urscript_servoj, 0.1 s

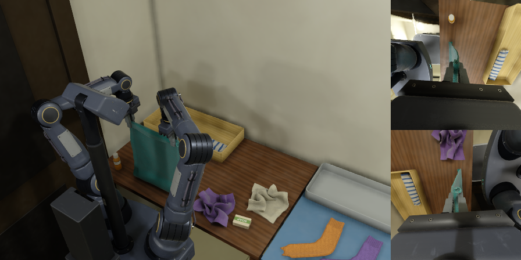R joints -35 17 17 90 -19 87 -36, 338 -4 318, 5 0 -100, -100 0 -5, 10. L joints 0 -6 15 101 -19 88 -74, 339 232 318, 5 0 -100, 100 -1 5, 10. Torso joints 493. Base. Camera -607 -828 1376, 62 47 -63, 57 -82 -5
servoj([-0.6046, 0.3043, 0.2912, 1.5794, -0.3383, 1.5218, -0.6209]) # right
rq_move(233) # right
servoj([-0.0030, -0.0992, 0.2633, 1.7581, -0.3275, 1.5283, -1.2998]) # left
rq_move(231) # left
set_torso([0.493])
set_base([0.000, 0.000, 0.0000])

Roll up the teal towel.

servoj([-0.6058, 0.3027, 0.2911, 1.5813, -0.3414, 1.5204, -0.6190]) # right
rq_move(244) # right
servoj([-0.0030, -0.0999, 0.2630, 1.7584, -0.3286, 1.5276, -1.3005]) # left
rq_move(241) # left
set_base([0.000, 0.000, 0.0001])
